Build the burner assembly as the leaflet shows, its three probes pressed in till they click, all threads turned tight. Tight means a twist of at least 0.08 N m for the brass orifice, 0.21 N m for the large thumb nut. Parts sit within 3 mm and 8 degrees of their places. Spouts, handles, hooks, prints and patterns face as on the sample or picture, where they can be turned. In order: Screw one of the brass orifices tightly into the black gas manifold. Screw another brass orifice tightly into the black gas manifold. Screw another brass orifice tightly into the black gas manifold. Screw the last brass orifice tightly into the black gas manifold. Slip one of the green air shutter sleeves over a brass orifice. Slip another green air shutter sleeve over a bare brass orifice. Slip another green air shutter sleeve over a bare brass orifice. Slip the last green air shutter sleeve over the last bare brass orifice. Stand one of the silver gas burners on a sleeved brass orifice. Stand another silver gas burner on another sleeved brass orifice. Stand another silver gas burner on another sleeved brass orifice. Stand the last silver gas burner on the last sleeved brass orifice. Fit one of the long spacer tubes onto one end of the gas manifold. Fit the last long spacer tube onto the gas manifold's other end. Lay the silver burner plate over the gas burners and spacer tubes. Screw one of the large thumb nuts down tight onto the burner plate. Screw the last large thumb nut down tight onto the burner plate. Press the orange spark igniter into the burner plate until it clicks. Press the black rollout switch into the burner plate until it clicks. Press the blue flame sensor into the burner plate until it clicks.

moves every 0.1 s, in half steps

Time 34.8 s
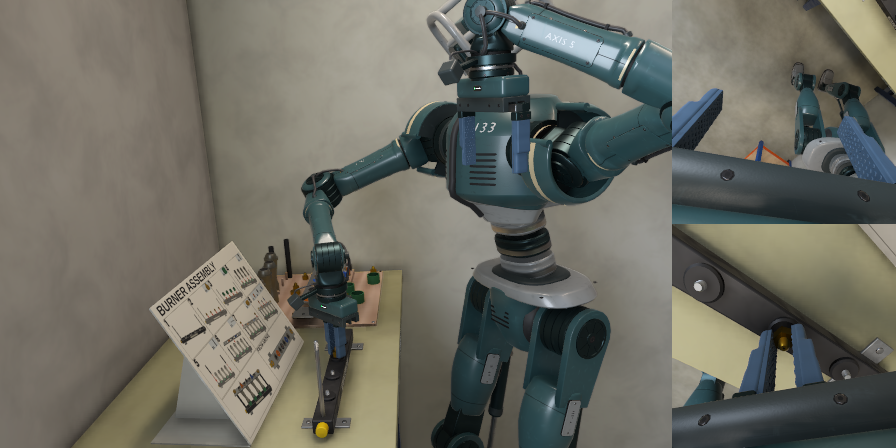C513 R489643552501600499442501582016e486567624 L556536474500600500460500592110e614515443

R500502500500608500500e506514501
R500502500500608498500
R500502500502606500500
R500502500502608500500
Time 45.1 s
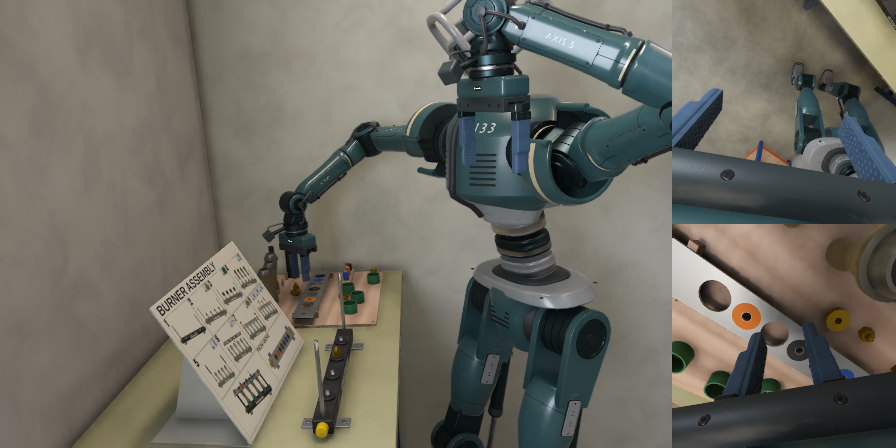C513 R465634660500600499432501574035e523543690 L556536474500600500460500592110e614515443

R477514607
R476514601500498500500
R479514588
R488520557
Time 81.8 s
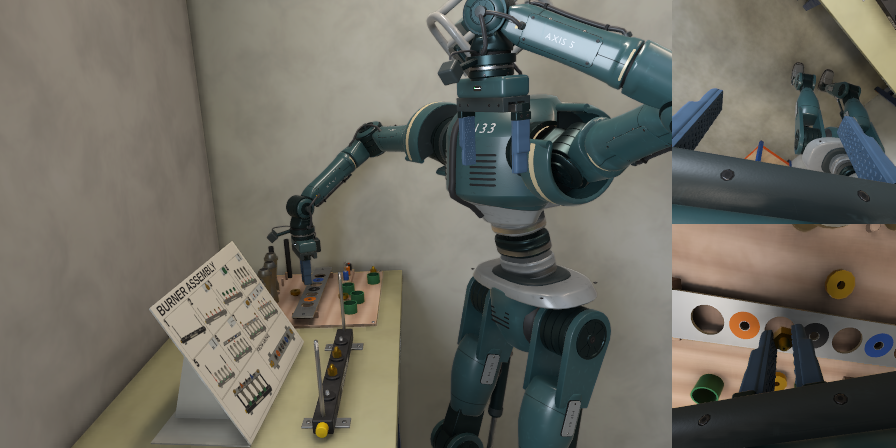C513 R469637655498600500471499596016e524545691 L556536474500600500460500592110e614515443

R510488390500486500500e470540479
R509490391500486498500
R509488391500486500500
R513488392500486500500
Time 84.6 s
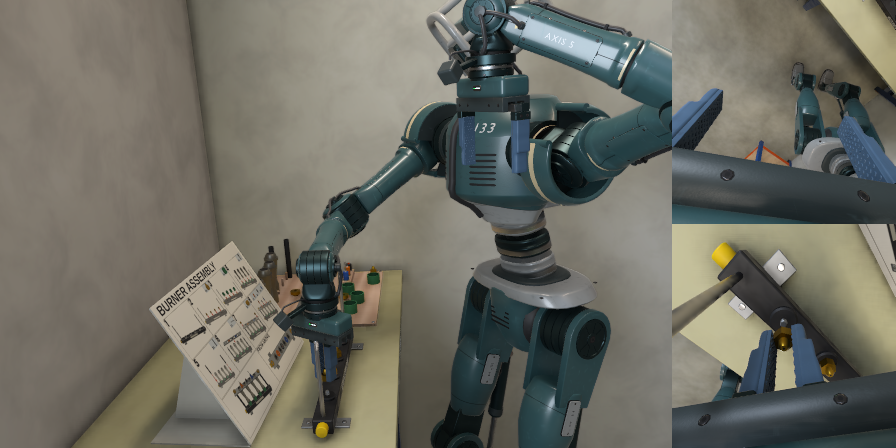C513 R484635512499600500420499560016e500575585 L555536474500600500461500592110e614515443

R500502500
hold
hold
R500510502500500498500
R500520502
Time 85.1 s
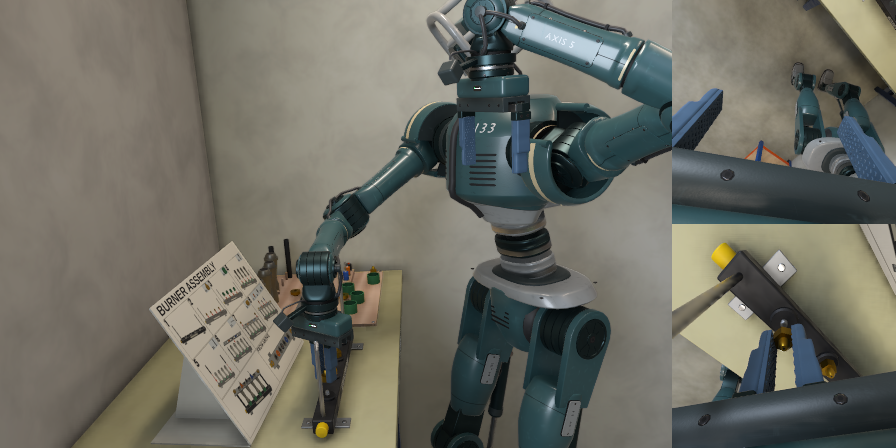C513 R484636512499600500420500560016e500575585 L556536474500600500460500592110e614515443

R500528502
R502528500
R502524500
R500516498498500500500
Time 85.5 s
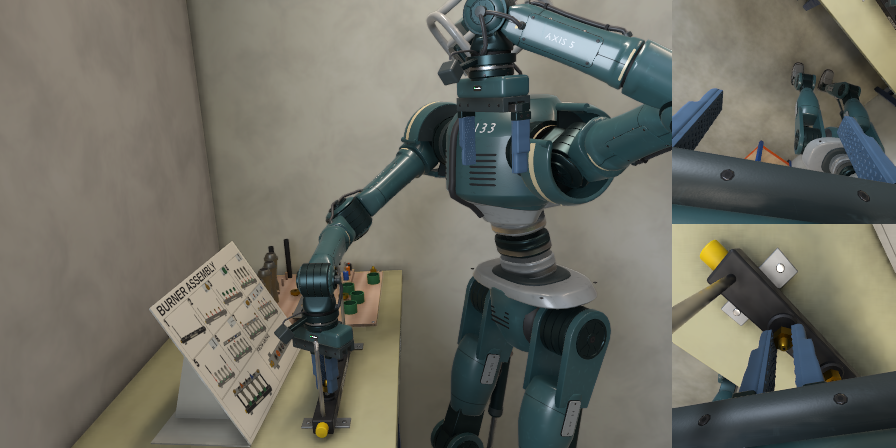C513 R484641513500600500420500560016e501577584 L556536474500600500460500592110e614515443

hold
hold
hold
R500504500
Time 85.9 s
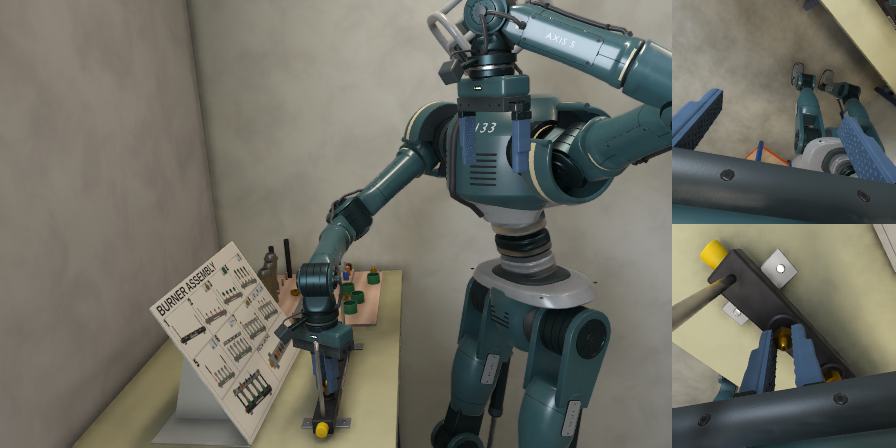C513 R484641513500600499420500560016e501577585 L556536474500600500460500592110e614515443

R500492500
R500482498
R498474498
hold
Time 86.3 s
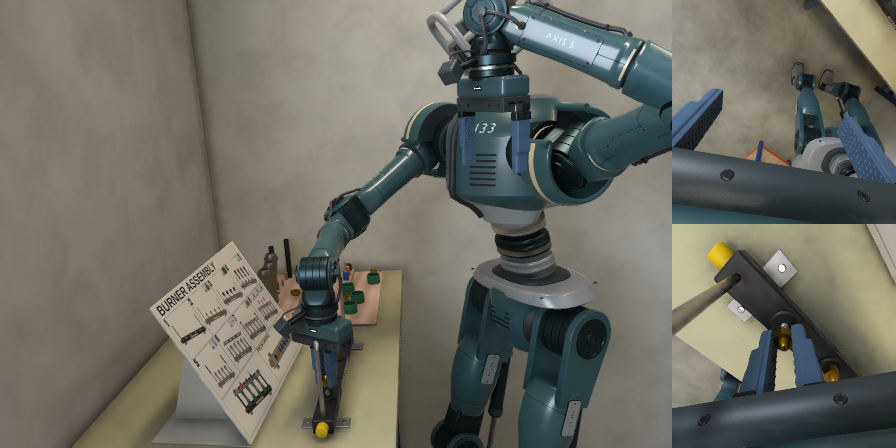C513 R484638512500600499420501560016e500576585 L556536474500600500460500592110e614515443

R500494502
hold
hold
R500514500
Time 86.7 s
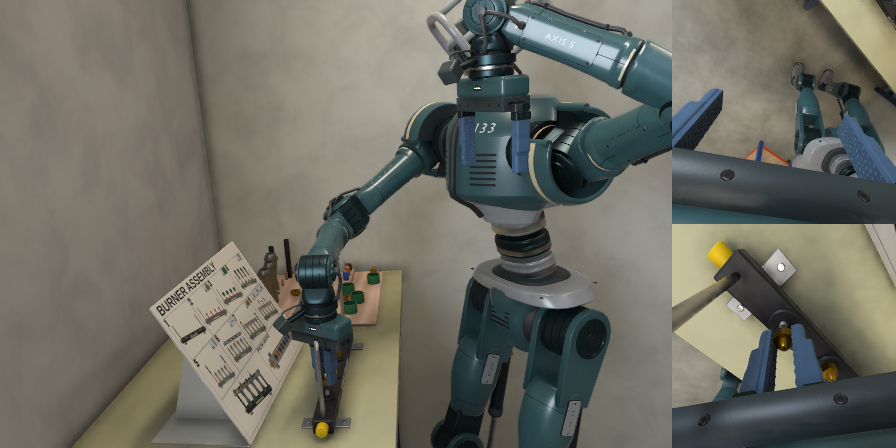C513 R484638512500600499420501560016e500575585 L556536474500600500460500592110e614515443

R500526498502500500500
R500526498
R500520500
hold
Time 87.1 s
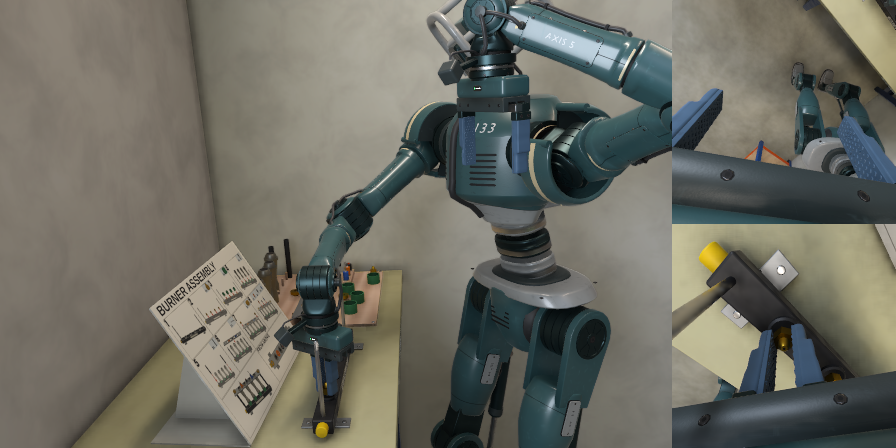C513 R484642512500600500420500560016e502577584 L556536474500600500460500592110e614515443

hold
hold
R500504500494540499500
R500502500490582498500e504526521
R500502500493598496500
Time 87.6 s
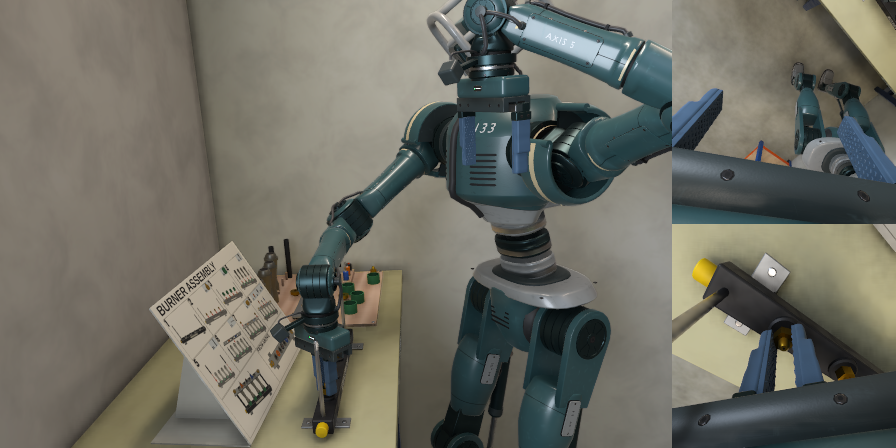C513 R484642512500600497440503580016e502579586 L556536474500600500460500592110e614515443

R502502500495600495500
R502502500497602495500
R502502500497602495500
R502502500497600493500
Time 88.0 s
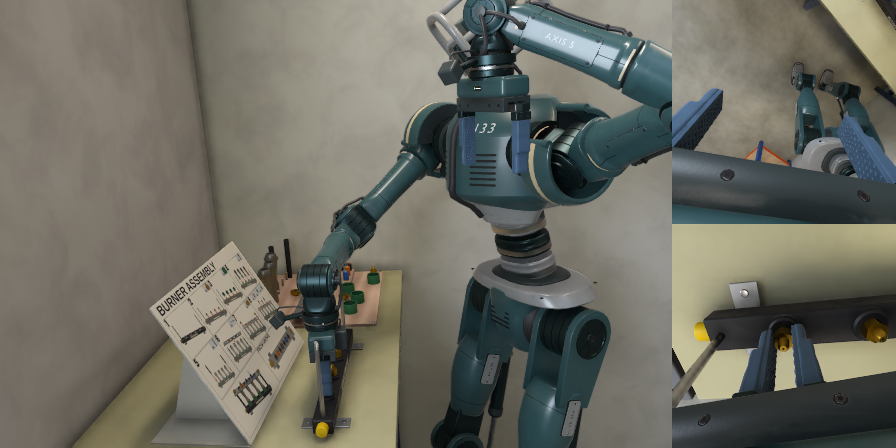C513 R484642512499600495509505599016e504582587 L556536474500600500460500592110e614515443

R502502500499600494500
R502502500499600494500
R502502500499594496500
R502502500499568496500
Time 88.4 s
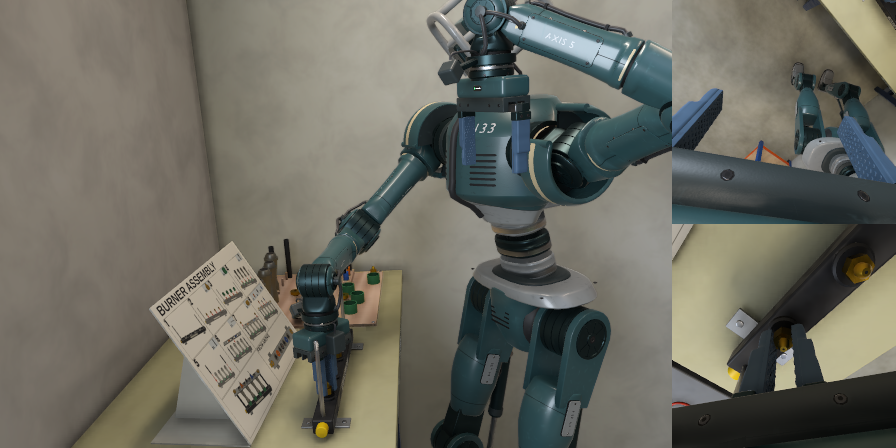C513 R483642512500600495573504569016e506585586 L556536474500600500460500592110e614515443

R502502500498540498510
R502502500498518498509
hold
hold
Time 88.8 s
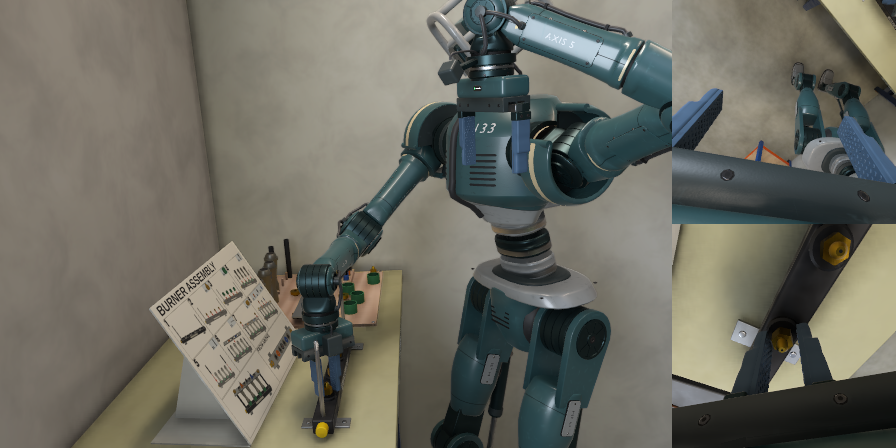C513 R484643512500600494584503554025e507586586 L556536474500600500460500592110e614515443

R498500500500492500500e505502497
R500498500500454502500
R500498498501414504500
R498498500501396506500
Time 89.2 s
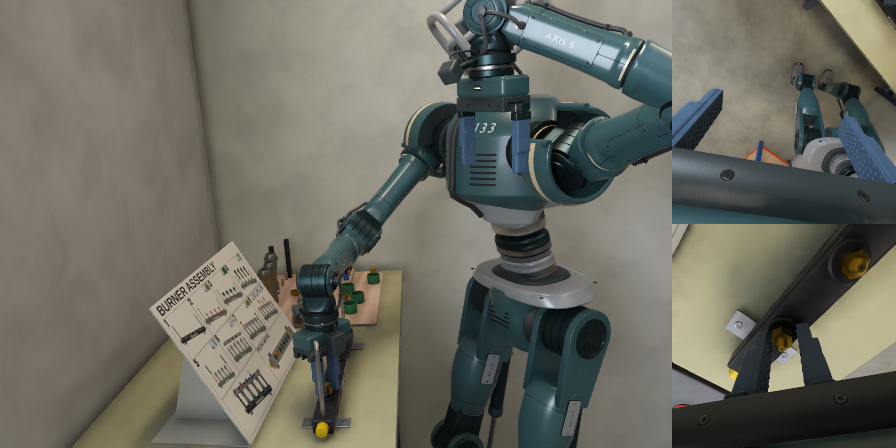C513 R484643512501600494570504572025e506585586 L556536474500600500460500592110e614515443

R500500500499392506500
R500500500499390504500
R500500500499390504500
R498500502501392504500
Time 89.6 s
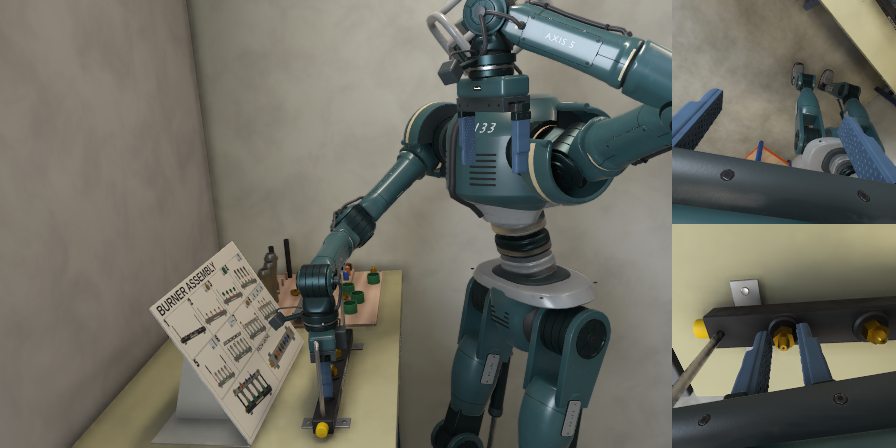C513 R484643512501600495487506599025e503581587 L556536474500600500460500592110e614515443

R500500500501392506500
R500498500499392506500
R500500500499398504500e493492503
R498500500500426502500
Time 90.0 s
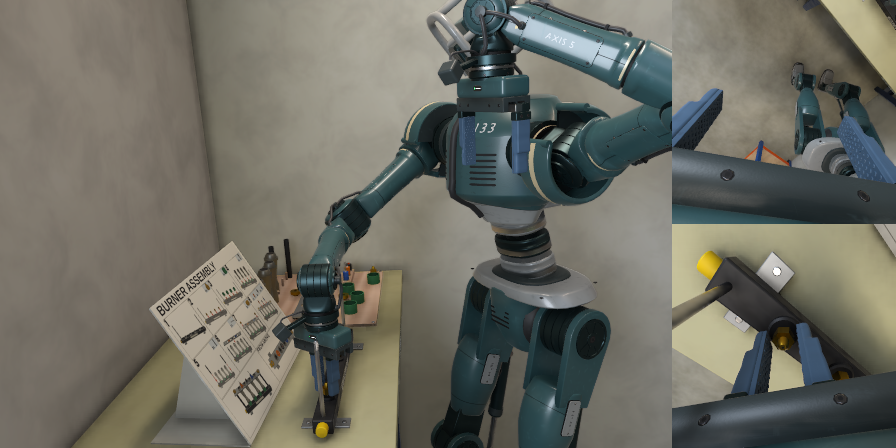C513 R484643512500600495421503561025e501578587 L556536474500600500460500592110e614515443

R500500500500458502475
hold
R500500500500496500500
hold
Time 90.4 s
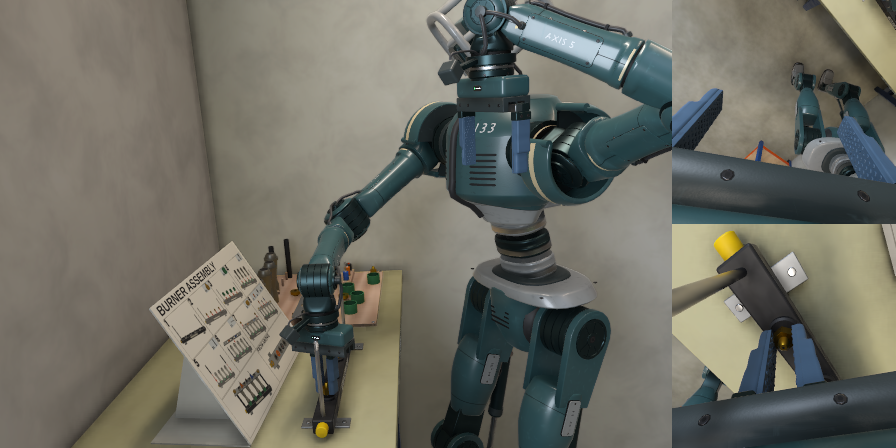C513 R484642512500600495411502545017e500578587 L556536474500600500460500592110e614515443

R500500500500508500500
R500500500500544498500
R500500500501584496500
R500500500499606494500
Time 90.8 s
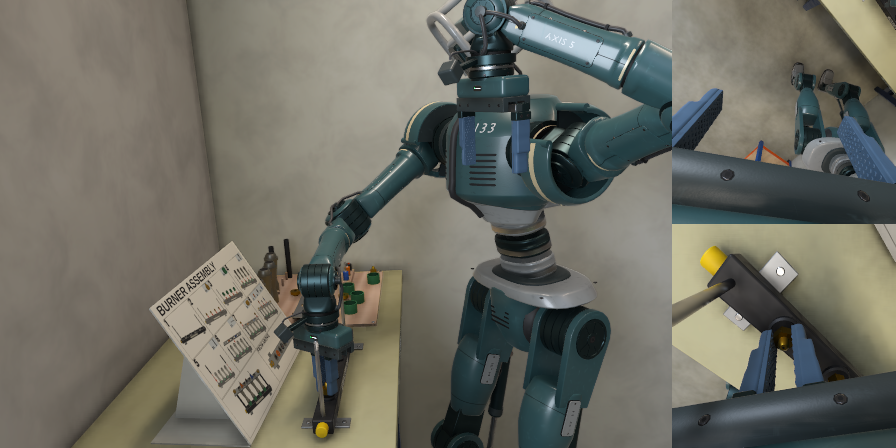C513 R484643512499600495429503570016e501579587 L556536474500600500460500592110e614515443

R500500500499608494500
R500500500499608494500
R500500500497608493500e515520499
R500500500497610493500
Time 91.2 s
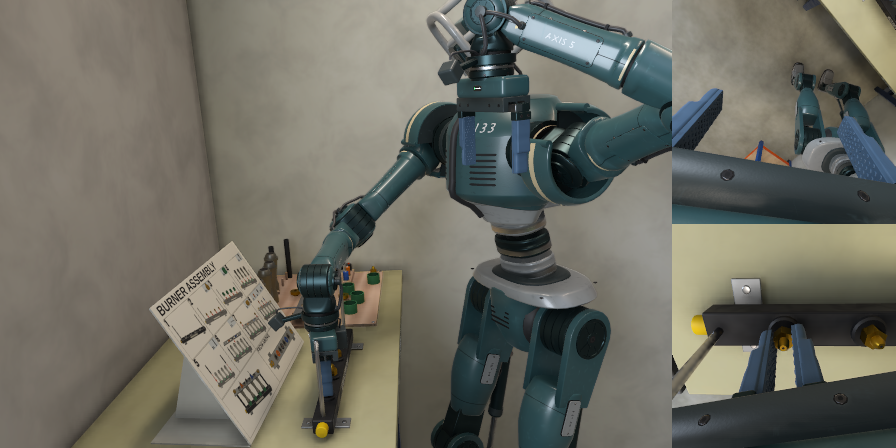C513 R484643512500600495501505600016e504582587 L556536474500600500460500592110e614515443

R500500500497610493500
R502502500499608494500
R502502500499602496500
R502502500499574496500
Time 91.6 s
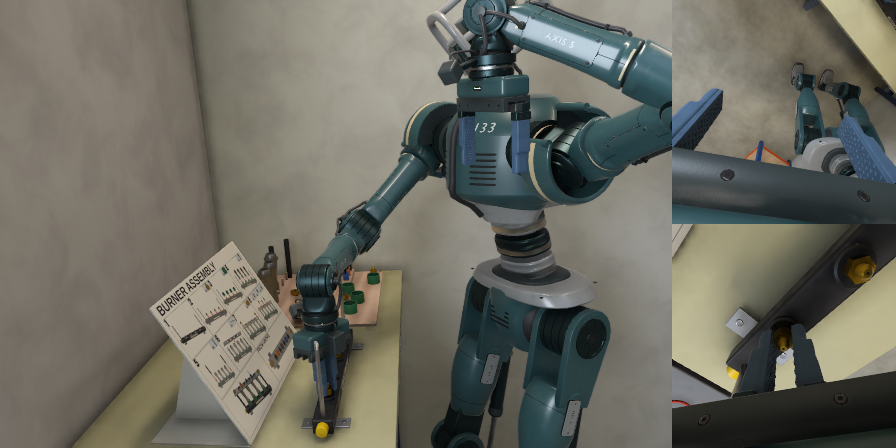C513 R484643512500600494572504570016e506585586 L556536474500600500460500592110e614515443

R502502500499542496510
R502502500500518498509
hold
hold
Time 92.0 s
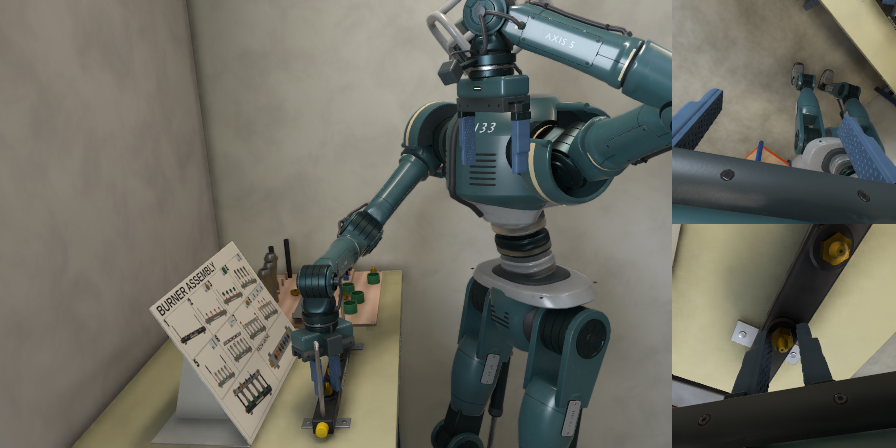C513 R484643512500600494584503554025e507586586 L556536474500600500460500592110e614515443

R498498500500492500500
R498498500500454502500
R500500500499414504500
R500500500499396506500
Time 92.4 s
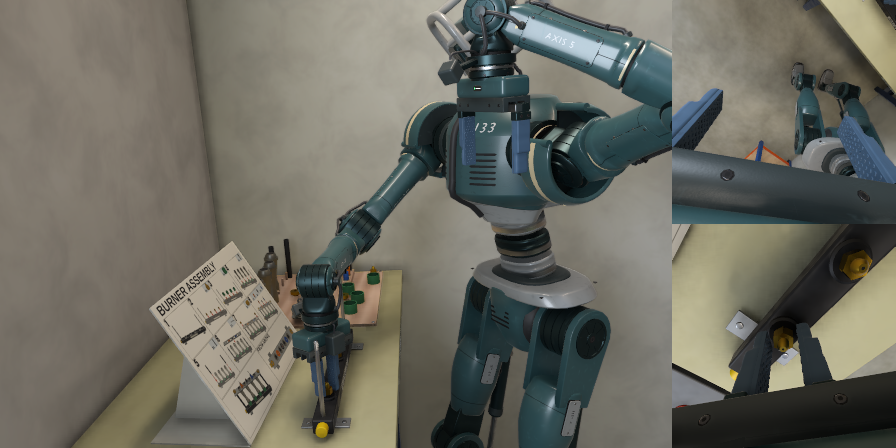C513 R484643512500600494563504578025e506584586 L556536474500600500460500592110e614515443

R500500500499392506500
R498498500499390504500e490490500
R500500500501390504500
R500500500501392506500
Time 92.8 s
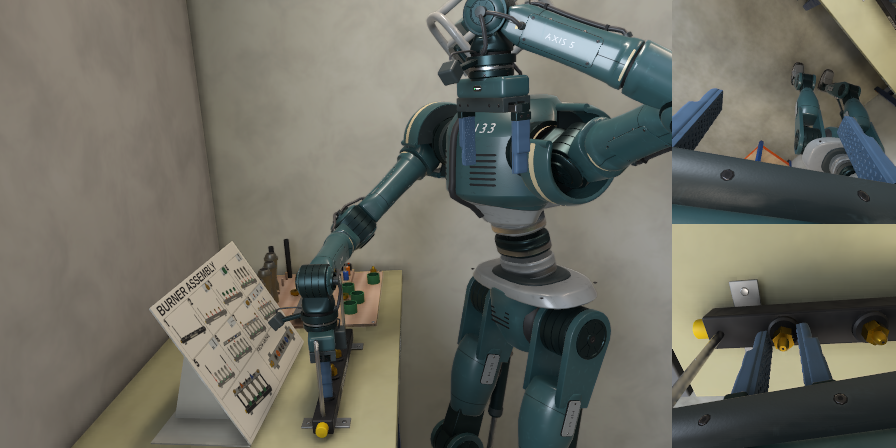C513 R484643512501600495487505599025e503582587 L556536474500600500460500592110e614515443

R500500500499392506500
R500500500499392504500
R498500500501396504500
R498500500501426504500
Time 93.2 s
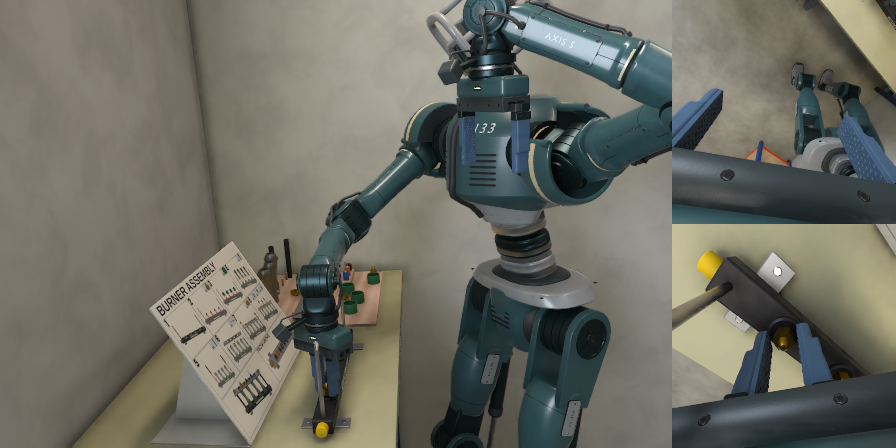C513 R484643512500600495421503561025e501578587 L556536474500600500460500592110e614515443

R500498500500460502475
R502500500500484500500
hold
R500500500500500500500
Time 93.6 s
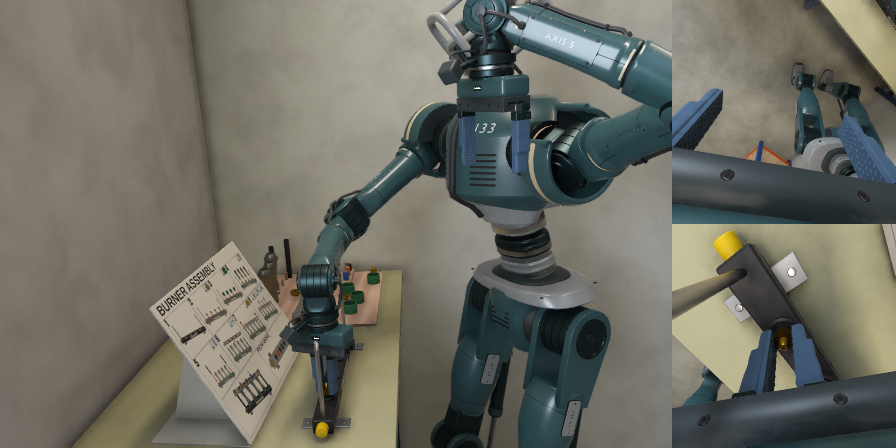C513 R484643512500600495411502545017e500577587 L556536474500600500460500592110e614515443

R500500500500508500500
R500500500500544498500
R500500500499584496500
R500502500499606494500
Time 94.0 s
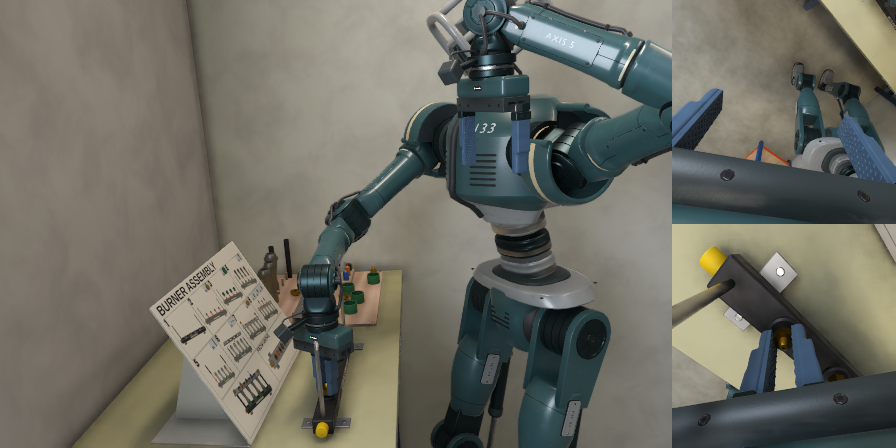C513 R484643512499600495429503571016e501578587 L556536474500600500460500592110e614515443

R500502500499608494500e515520499
R500502500499608494500
R502502500497610493500
R502502500497610493500
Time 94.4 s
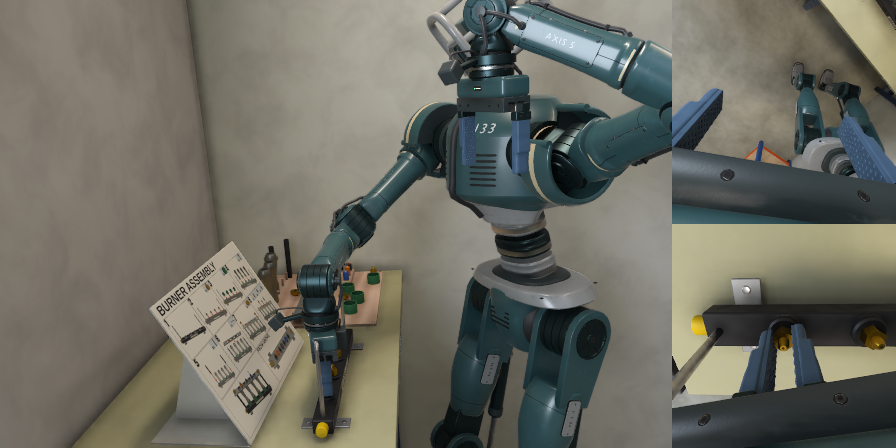C513 R484643512500600495502505600016e504582587 L556536474500600500460500592110e614515443

R502502500497608493500
R502502500499608494500
R502502500499604494500
R502502500499574496500
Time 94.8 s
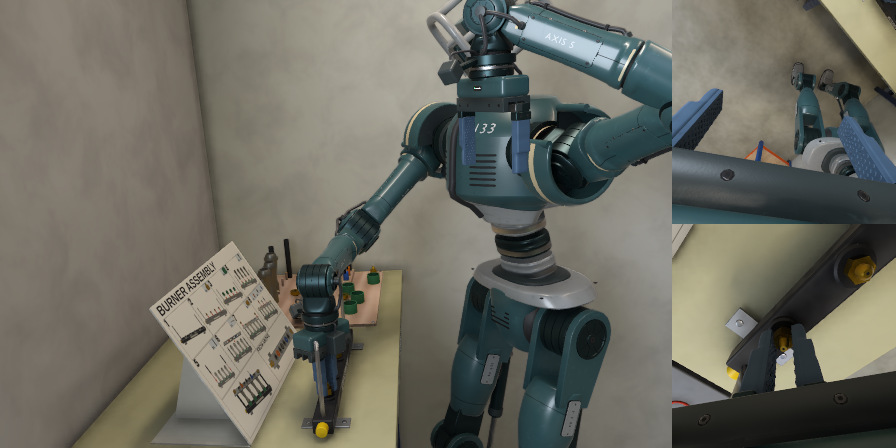C513 R484643512500600494572504569016e506585586 L556536474500600500460500592110e614515443

R502502500500540498510
R502502500500518498509
hold
hold
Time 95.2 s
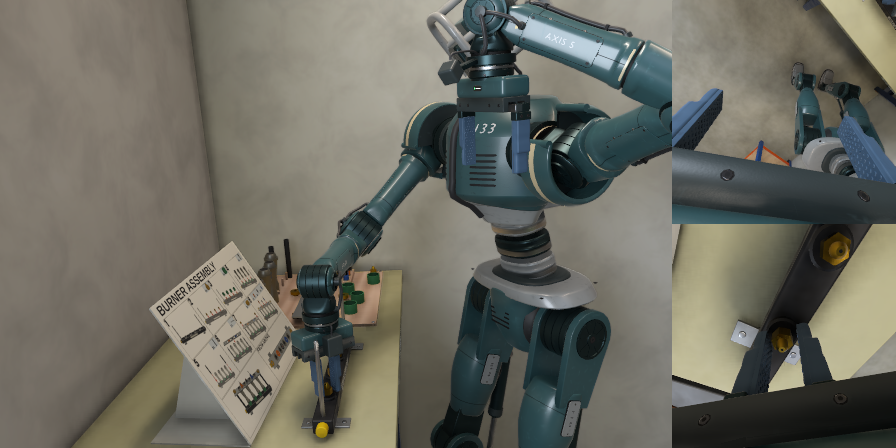C513 R484643512500600494584503554025e507586586 L556536474500600500460500592110e614515443

hold
hold
R498498500500454502500
R498498500499410504500e491490502
R500500500499392506500
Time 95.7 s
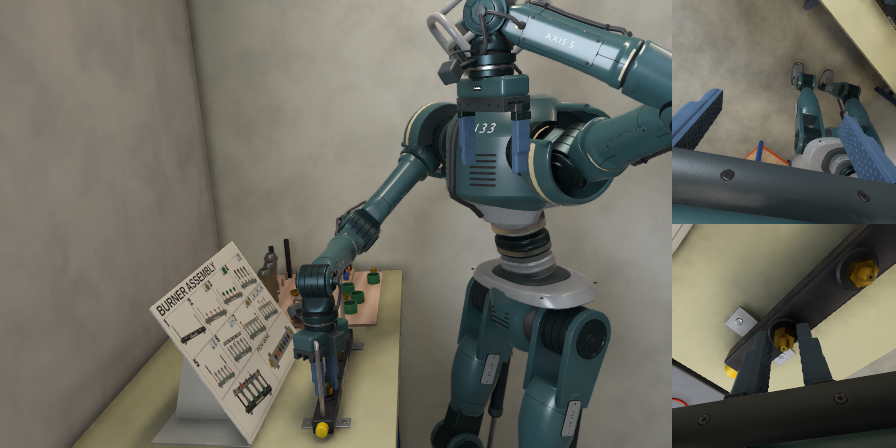C513 R484643512500600494555505584025e506585586 L556536474500600500461500592110e614515443

R502502500499392506500
R500500500501392504500
R498498500501390504500
R498498500499390504500
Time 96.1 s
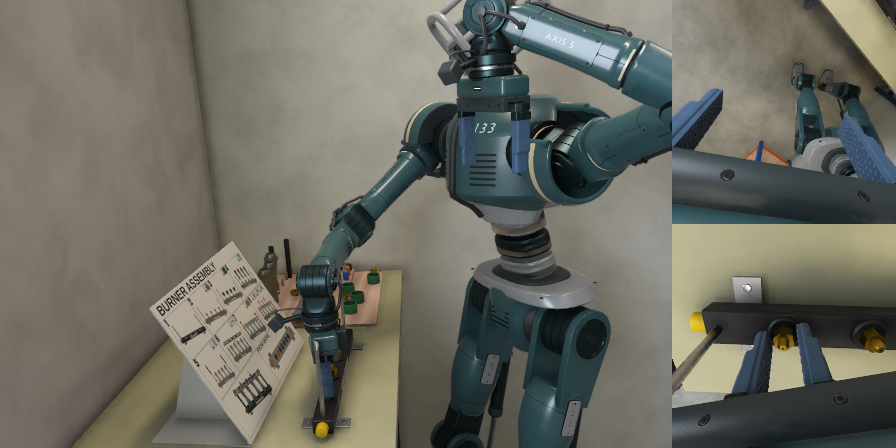C513 R484643512500600495477505597025e503581587 L556536474500600500460500592110e614515443

R500500500499392506500
R500500500499392506500
R500500500501396504500
R500500500502426502500
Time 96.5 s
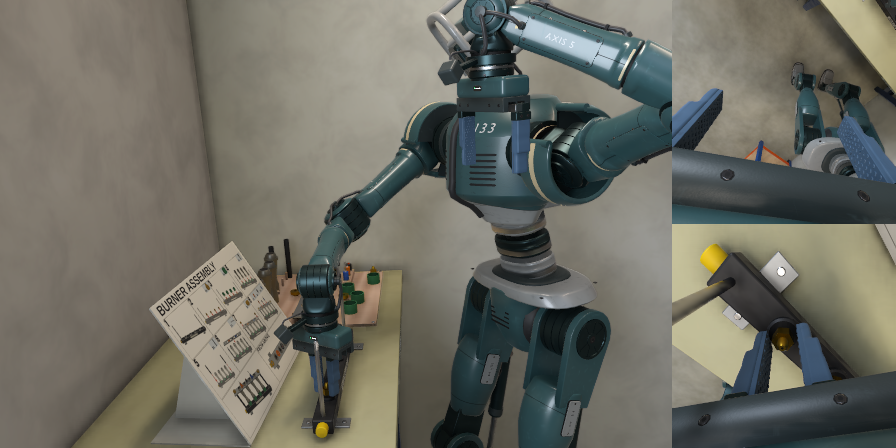C513 R483643512500600495417503555025e500578587 L556536474500600500460500592110e614515443

R500500498500460502500
R500500500500484500500
R500498500500496500500
hold
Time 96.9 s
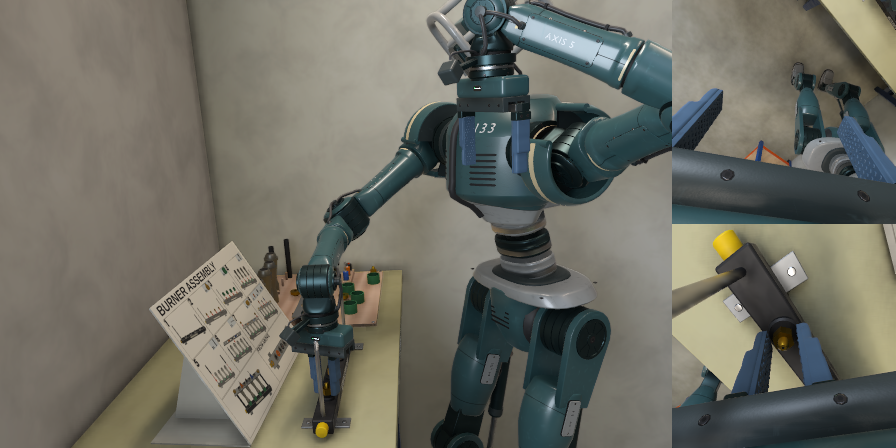C513 R484643512500600495411502545025e500577587 L556536474500600500460500592110e614515443

R500500500500500500475
hold
hold
hold
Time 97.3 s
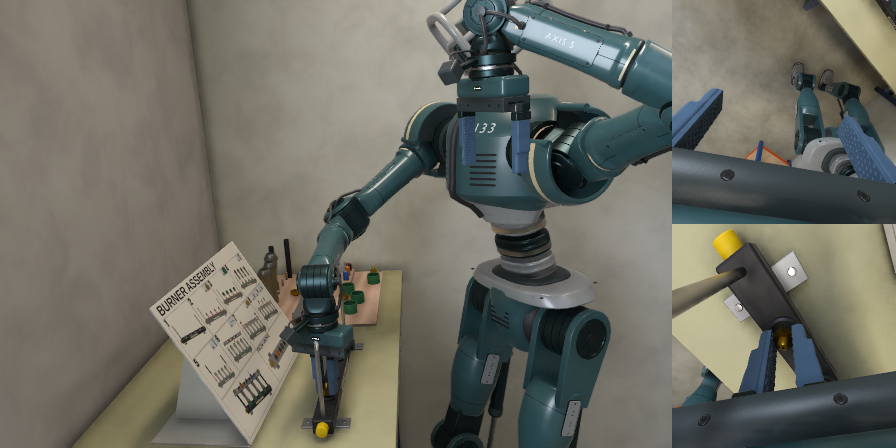C513 R484643512500600495411502545017e500577587 L556536474500600500460500592110e614515443

R500500500498508500500
R500500500498546498500e506512501
R500500500499584496500
R500500500499604494500
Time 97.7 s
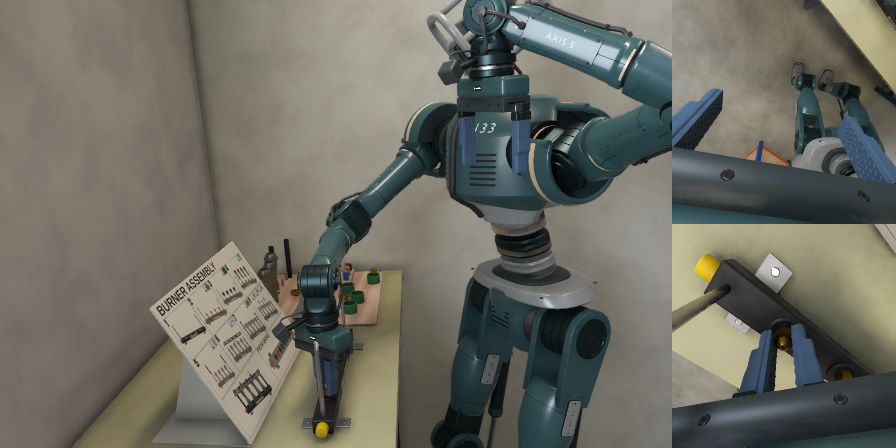C513 R484643512500600495436504577016e501579587 L556536474500600500460500592110e614515443

R500500500499608494500
R500500500499610494500
R500500500499610494500
R500500500497608493500e514520501
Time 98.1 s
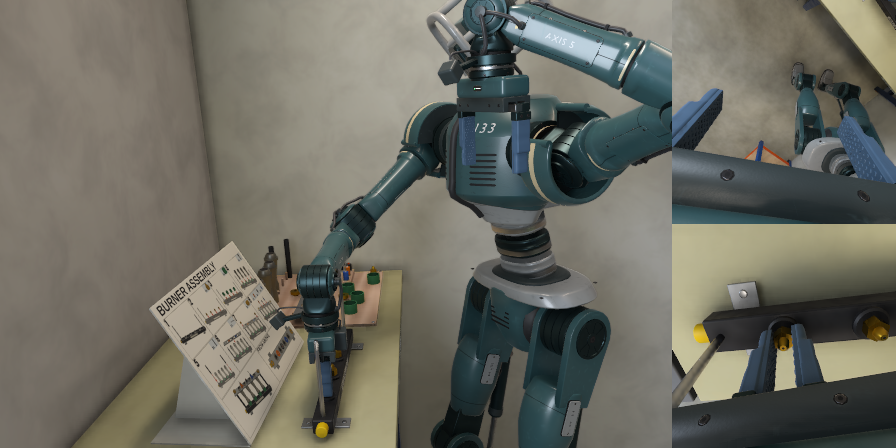C513 R484643512500600495512505599016e503581587 L556536474500600500460500592110e614515443

R500500500497608493500
R500500500499608496500
R500502500499604496500
R500502500499574496500
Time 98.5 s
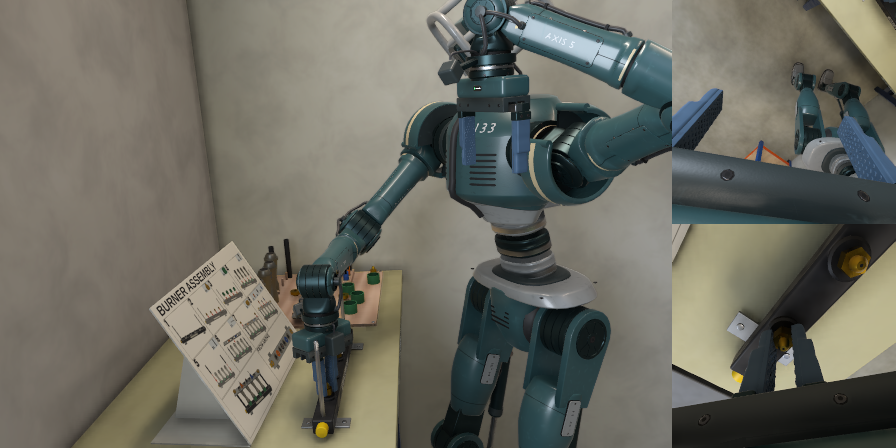C513 R484643512500600494577504564016e506585586 L556536474500600500460500592110e614515443

R502500500498540498510
R502500500500516500509
R500500500500506500500
hold
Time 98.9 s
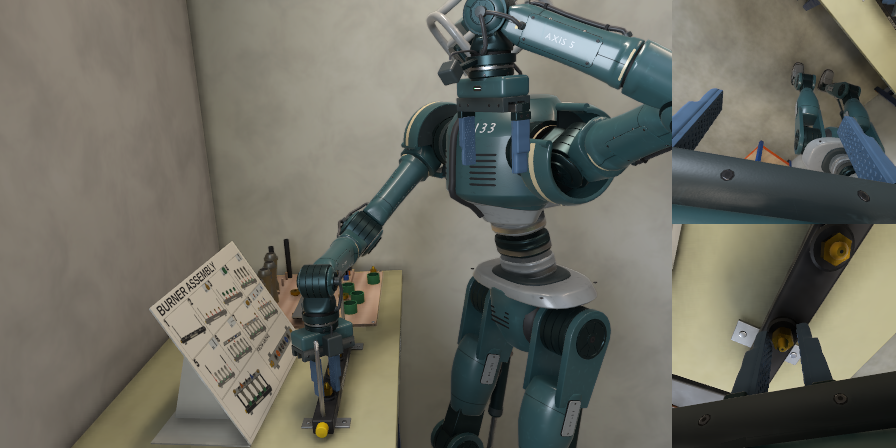C513 R484643512500600494584503554025e507586586 L556536474500600500460500592110e614515443

R500500500500492500500
R500500500500454502500
R498500500499414504500
R498500500499396504500
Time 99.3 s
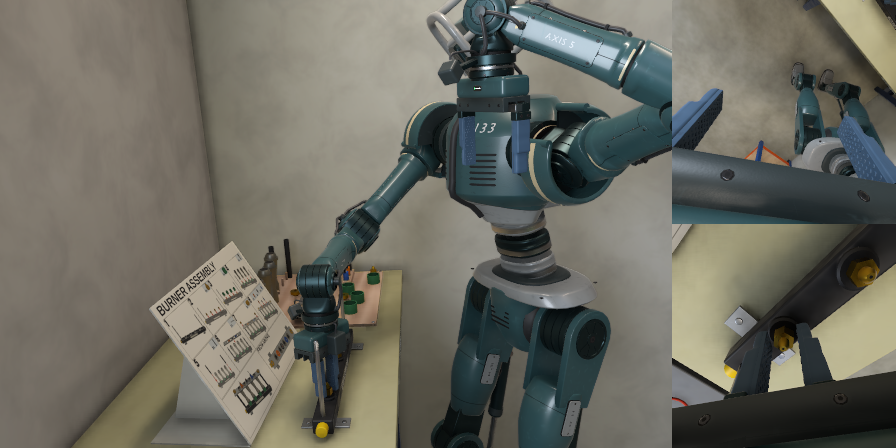C513 R484643512500600494554505584025e506584587 L556536474500600500460500592110e614515443

R500500500501392504500
R500500500501392506500e492490500
R500500500499392506500
R500500500499390504500
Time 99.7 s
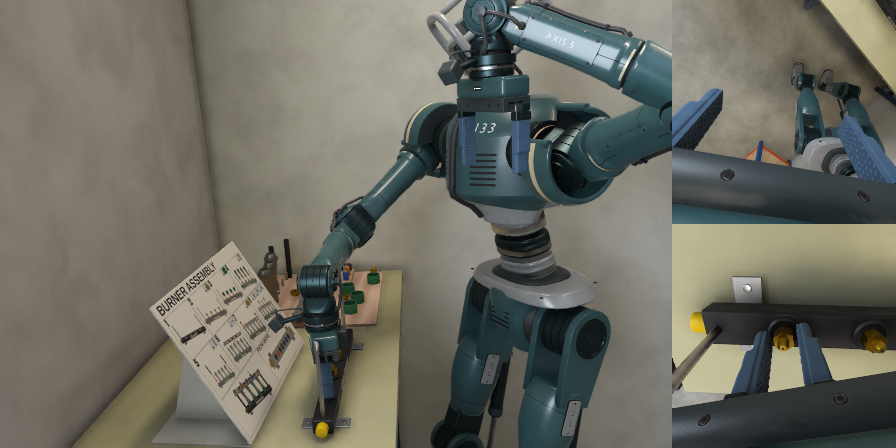C513 R484643512500600494478506597025e503582587 L556536474500600500460500592110e614515443

R500498500501390504500
R500500500501392504500
R500500500499398504500
R500500500499426504500
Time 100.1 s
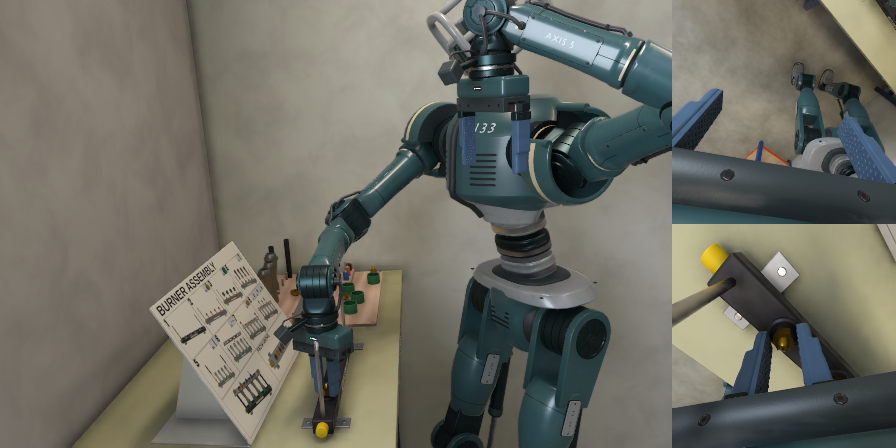C513 R484643512500600495417503555025e501578587 L556536474500600500460500592110e614515443

R500500500500460502500
R500500500500484500500
hold
hold
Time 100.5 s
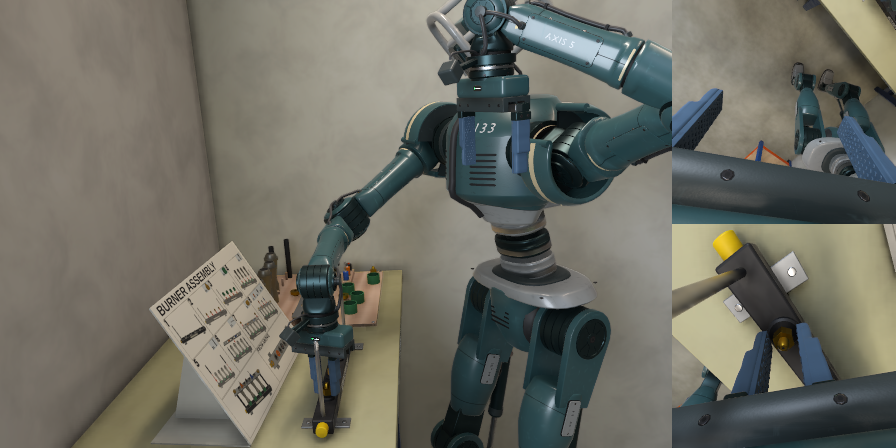C513 R484643512500600495411503545025e500577587 L556536474500600500460500592110e614515443

R500500500500500500475
hold
hold
hold
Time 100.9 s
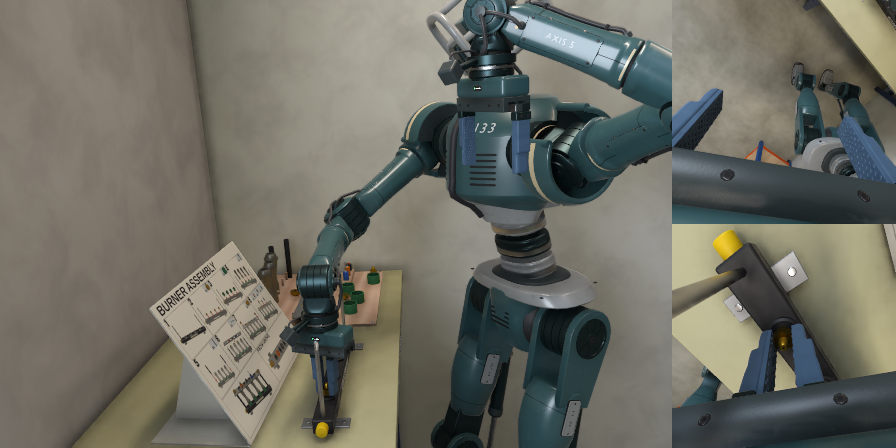C513 R484643512500600495411502545016e500577587 L556536474500600500460500592110e614515443

R500500500500508500500
R500500500500546498500
R500500500499584496500
R500500500499604496500
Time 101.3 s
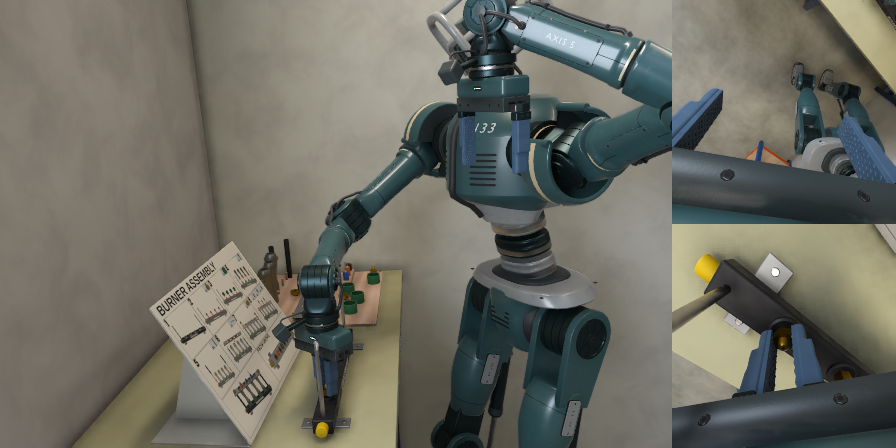C513 R484643512499600495436504577016e501578587 L556536474500600500460500592110e614515443

R500500500499608494500e515520499
R500500500497608493500
R500500500497610493500
R500500500497610493500
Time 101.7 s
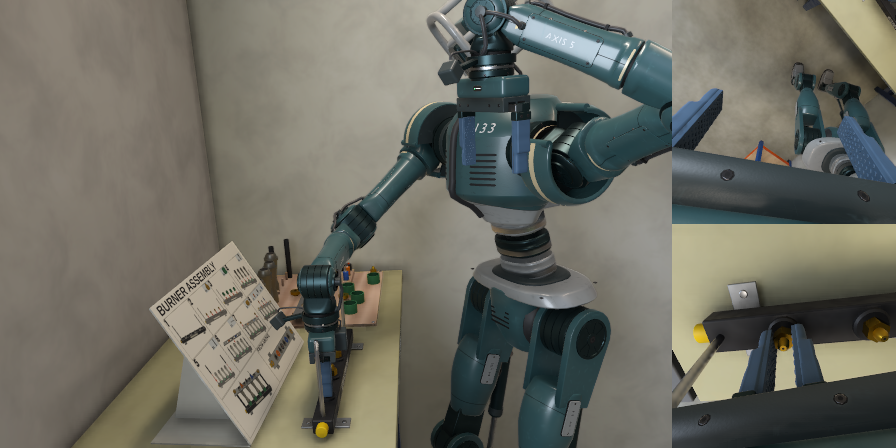C513 R484643512500600495512505599016e504582587 L556536474500600500460500592110e614515443

R500500500497608493500
R500500500499608494500
R502500500499604494500
R502500500499574496500
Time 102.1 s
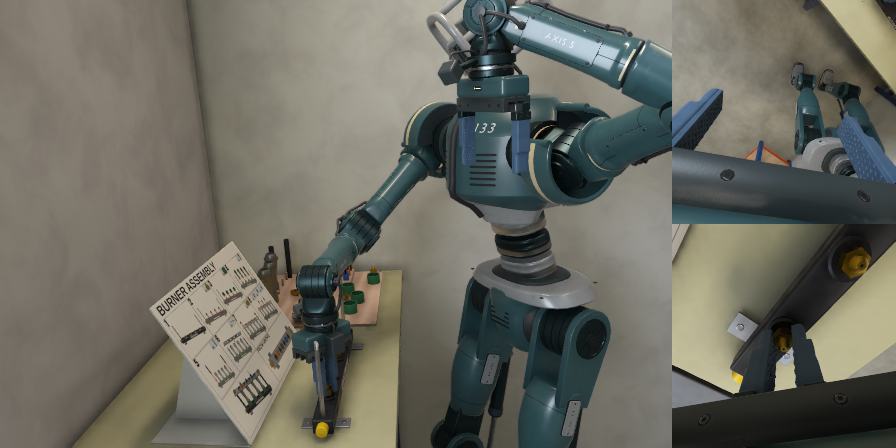C513 R484643512500600494577504564016e506585586 L556536474500600500460500592110e614515443

R502500500500540498510
R502500500500516500509
hold
hold
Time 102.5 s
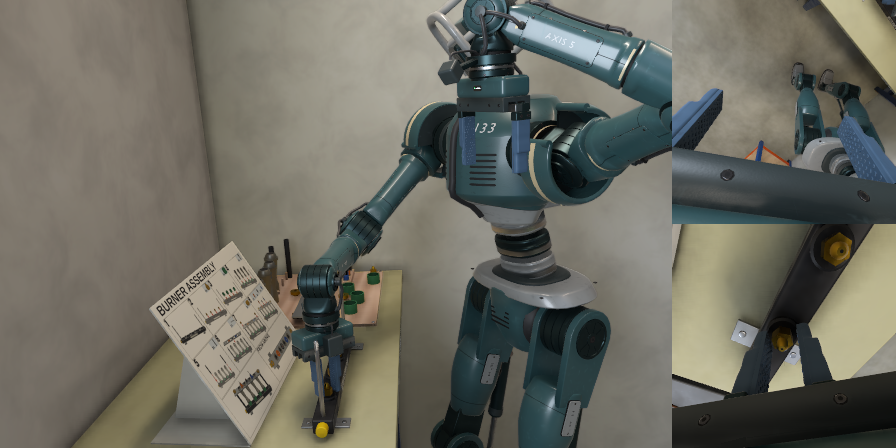C513 R484643512500600494584503555025e507586586 L556536474500600500460500592110e614515443

R498502500500492500500
R498500500500456500500
R500500500499416504500
R500500500499396504500
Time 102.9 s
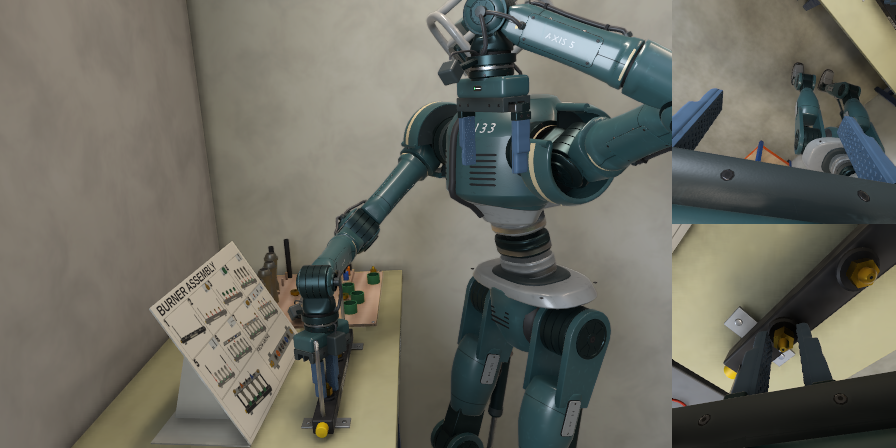C513 R484643512500600494555505584025e505584587 L556536474500600500460500592110e614515443

R500500500499392504500e489490502
R498498500501390506500
R500500500501390506500
R500498500499392504500
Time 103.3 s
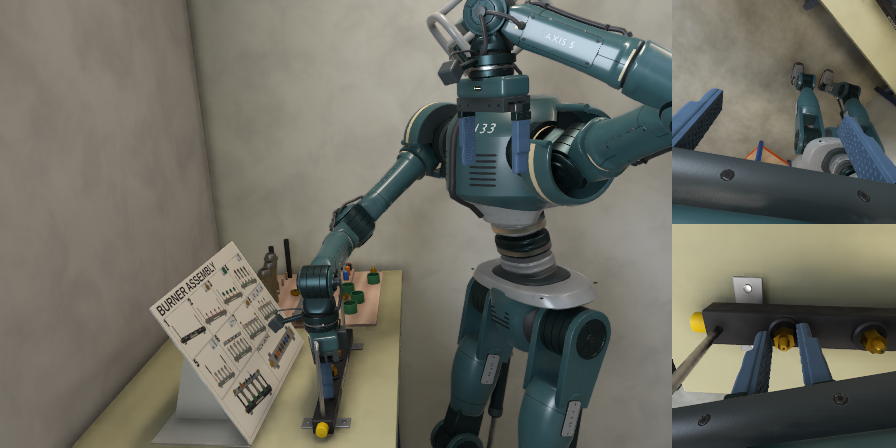C513 R484643512500600495478505597025e503581587 L556536474500600500460500592110e614515443

R500500500499392504500
R500500500499390506500
R500500500501396504500
R500500500502428502500
